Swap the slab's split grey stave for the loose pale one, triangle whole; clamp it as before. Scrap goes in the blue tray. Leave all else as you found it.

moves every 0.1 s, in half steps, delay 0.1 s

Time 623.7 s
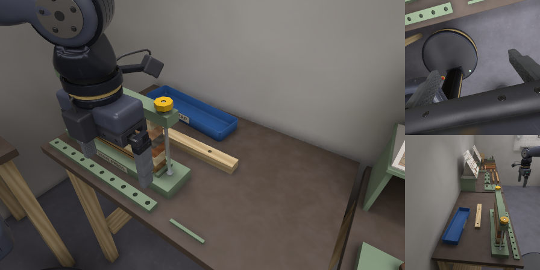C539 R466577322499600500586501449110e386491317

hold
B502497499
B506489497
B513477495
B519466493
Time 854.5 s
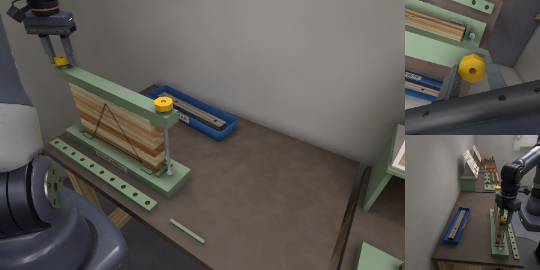C539 R400578425499600500400499501038e421496346

R501500498503598500500
R501500498503616500500
R501500498500616500500
R502500497502618501500
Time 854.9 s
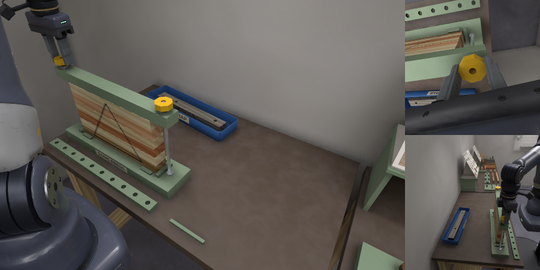C539 R400578425500600500417500555038e421496346

R502500497502620501500
R502500497502618501500
R502500497502618501500
R502500497502620501500
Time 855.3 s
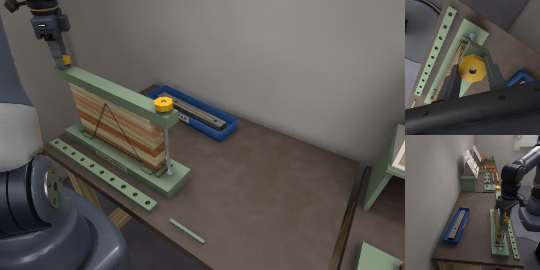C539 R400578425500600500490500599038e421496346

R502500497502616501500
R502498497502616501500
R504498495502616501500
R502498494502618501500
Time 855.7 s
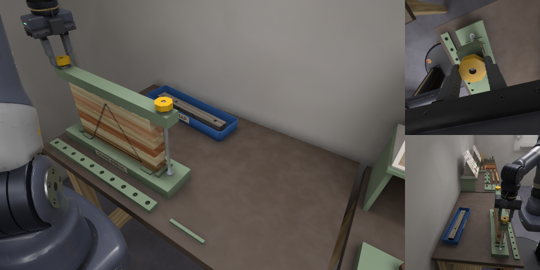C539 R400578425500600500571500571038e421496347

R502498494502618501500
R502498494502616501500
R502498494502618501500
R501498496502616501500
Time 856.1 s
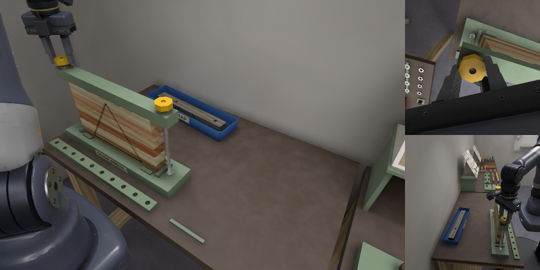C539 R400578425500600500599500489038e421496347

R501498496502618501500
R501498496503616502500
R501498496503618502500
R501498496503618502500
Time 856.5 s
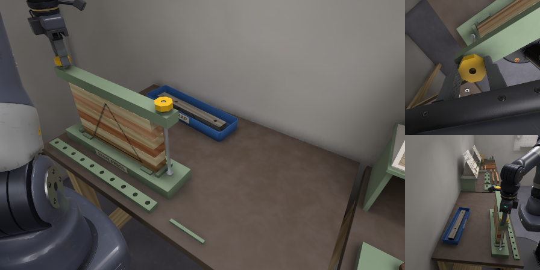C539 R400578425500600499546499411038e421496347

R501498496503620502500
R500498497503618502500
R500498497503616500500
R500498497503620500500
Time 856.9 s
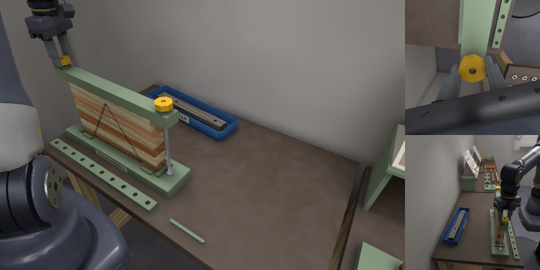C539 R400578425500600499470499404038e421496347

R500498497503608500500
R500498497503566500500
R500498497503524500500
hold
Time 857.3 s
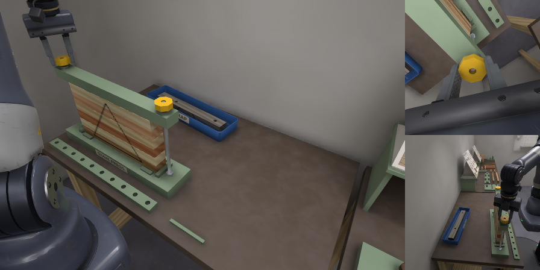C539 R400578425500600499413499450038e421496347

hold
R501498498503498500510
hold
hold
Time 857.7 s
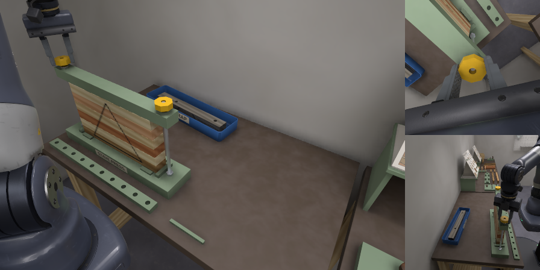C539 R400578425500600500413499451038e421496347

hold
R501500498500492500500
R501500498500452500500
R501498498500408500500
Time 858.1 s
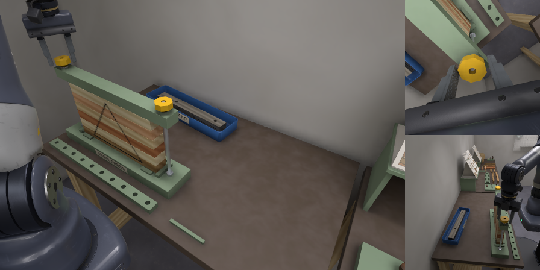C539 R400578425500600500417500445048e421496346

R501498498500386500500
R501498498501382498500
R501500498501384498500
R501500498498384499500
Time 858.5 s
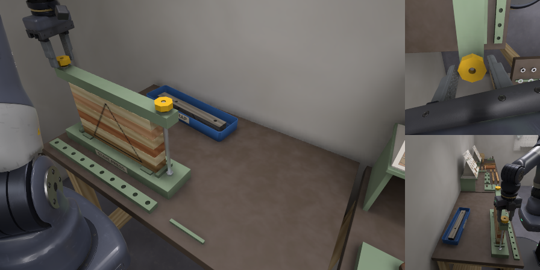C539 R400578425500600501486501401048e421496346

R501500498498380499500
R501498498500382500500
R501498496500382500500
R502498497501384498500
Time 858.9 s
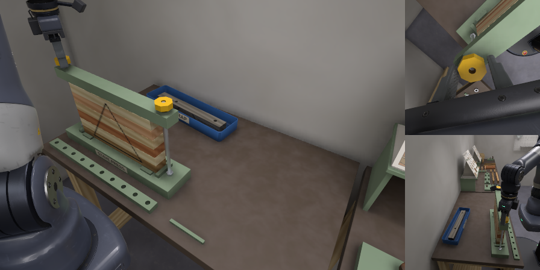C539 R400578425500600500568500427048e421496346

R501498498501382498500
R501498498498380499500
R501500498498384499500
R501500498500382500500
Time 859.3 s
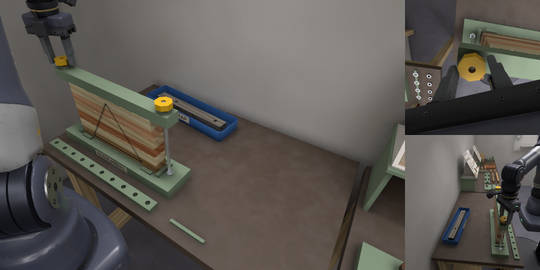C539 R400578425500600500600500507048e421496346

R501498498501380498500
R501498498501382498500
R501498498498384499500
R501498498498382499500
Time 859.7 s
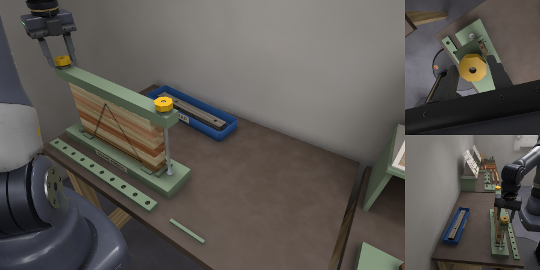C539 R400578425500600501566500575048e421496346

R501500498500384500500
R502500497501384498500
R502498497501380498500
R500498497500382500500
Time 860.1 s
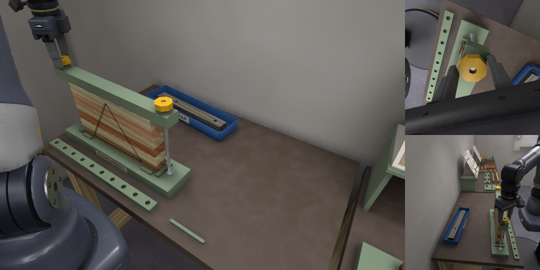C539 R400578425500600500472500596048e421496346

R501498498500382500500
R501498498501388498500
R501498498501416498500
R501500498500446500460
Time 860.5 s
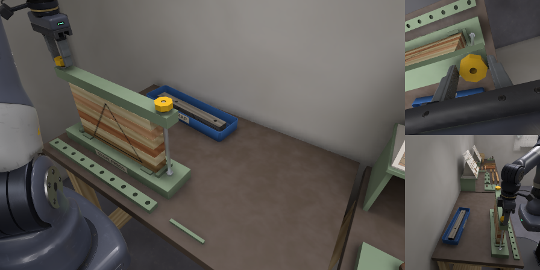C539 R400578425500600500413500550048e421496346

R501500498500472500460
R501498498500492500460
R501498498500500500490
R501498498500508500490
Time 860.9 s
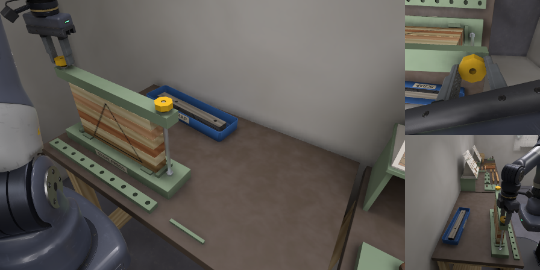C539 R400578425500600500404500526038e421496346

R501498498500548500490
R501498498500590500500
R501498498500608500500
R502498497502610501500
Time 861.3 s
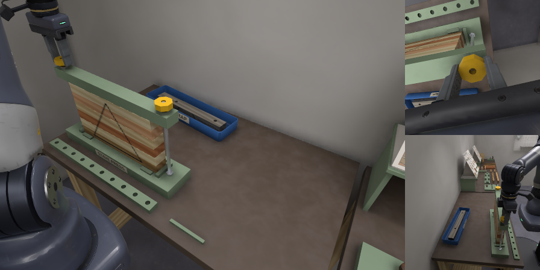C539 R400578425500600500425500566038e421496346

R502498497502610501500
R502498497500612503500
R502498497500612503500
R502498497502610501500
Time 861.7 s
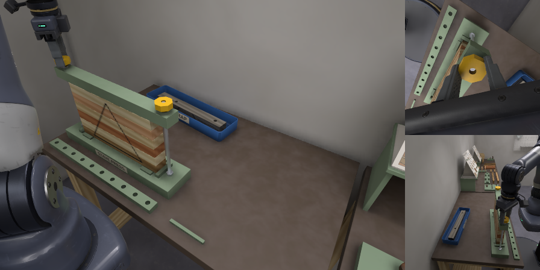C539 R400578425500600500500500600038e421496347

R502498497502612501500
R502498497503614502500
R504498495503614502500
R504498495502612501500
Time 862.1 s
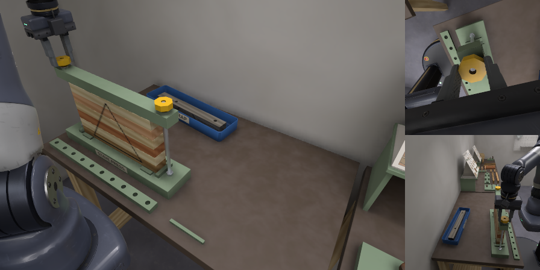C539 R400578425500600500575500566038e421496347

R502498494502610501500
R502498494502614501500
R502498494502612501500
R502498494502612501500
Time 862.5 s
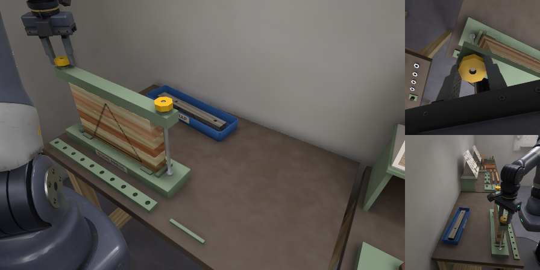C539 R400579425500600499600500499038e421496347

R501498496502612501500
R501498496502612501500
R501498496502612501500
R499498494504614501500
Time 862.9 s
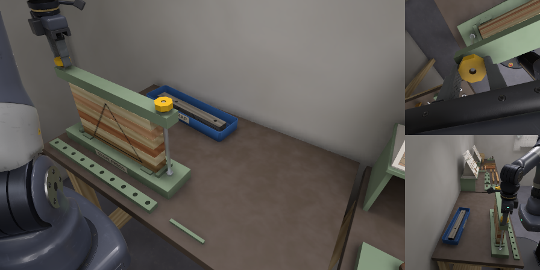C539 R400579425500600499566499425038e421496347

R499498494504612501500
R501498496502612501500
R500498497502612501500
R500498497503614500500
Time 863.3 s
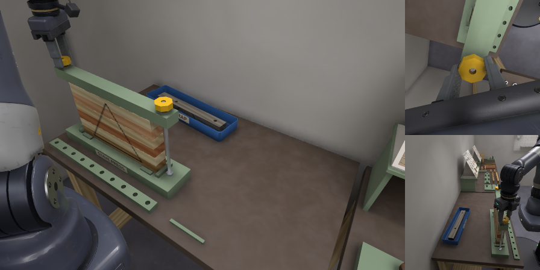C539 R400579425500600499476499403038e421496347

R500498497503612500500
R500498497503604500500
R500498497503566500500
R500498497503524500500
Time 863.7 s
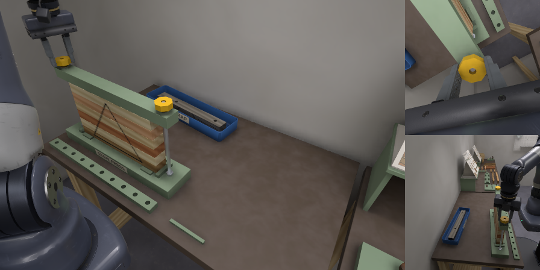C539 R400579425500600499419499442038e421496347

hold
hold
R501498498500500500500
hold
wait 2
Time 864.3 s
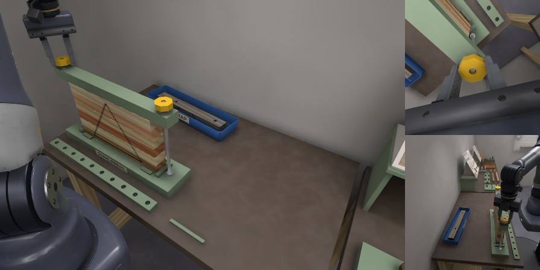C539 R400579425500600499413499451038e421496347

R500498497500500500510
hold
hold
hold
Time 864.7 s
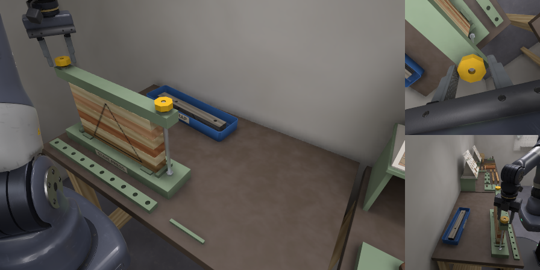C539 R400579425500600499413499451048e421496347

R504500498500496500500
R503500500503458500500
R501498498503412500500
R500498497501390498500
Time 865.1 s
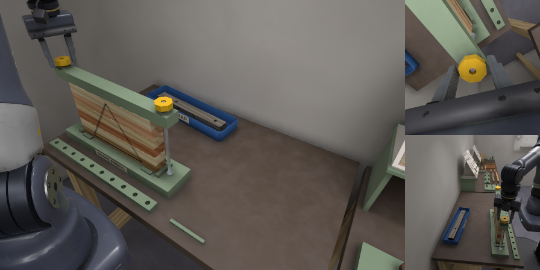C539 R400579425500600500433500426048e421496346

R501498498500382500500
R501498498498380499500
R501498498498382499500
R501500498500380500500
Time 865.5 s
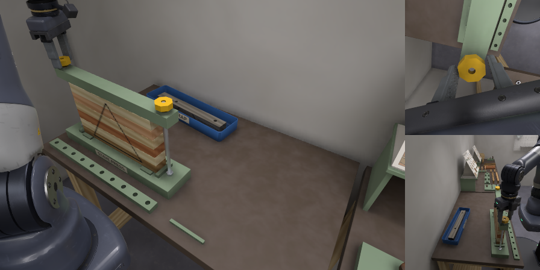C539 R400579425500600500515500401048e421496347

R501500498500380500500
R501498498501382498500
R501498498501384498500
R501498498500382500500
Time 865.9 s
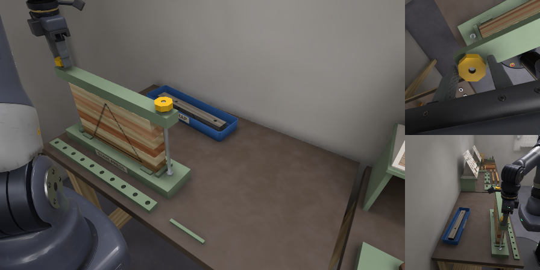C539 R400579425500600501580500440048e421496346

R501498498498382499500
R501500498500380497500
R501500498501382498500
R502498497500384500500
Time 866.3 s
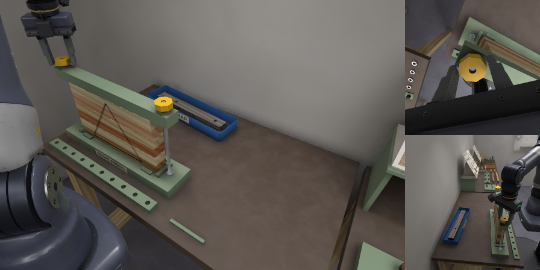C539 R400579425500600501593500536048e421496346

R502498497498382499500
R501498498498384499500
R500498500500382500500
R501498498501382498500
